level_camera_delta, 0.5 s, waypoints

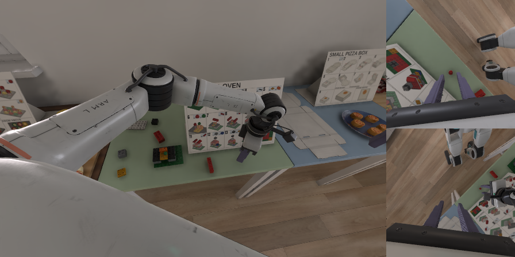R 395 216 129, 0 100 0, -68 0 74, 44. L 205 487 264, 0 100 0, -45 0 -89, 39. Base. Head 20 50. Camera 534, 0 77 64, 100 0 0

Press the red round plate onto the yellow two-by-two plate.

R500500500500500500500 L500526499 B500500500
